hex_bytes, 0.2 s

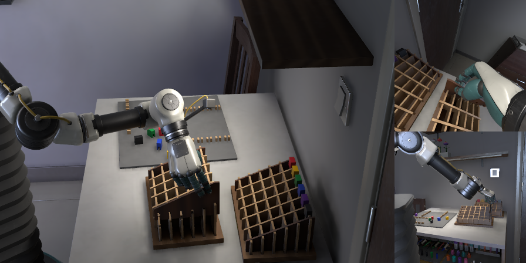R 8 905 1193, 35 94 -1, 7 -4 -100, 0, tips 15 39 124, 24 53 126, 6 54 125, -10 43 56, -22 42 51. Base. Camera 1067, -1 53 85, 100 1 0

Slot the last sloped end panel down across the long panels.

7E47FE841800800800FFF800800800800800800800800800800800800800800800800800800
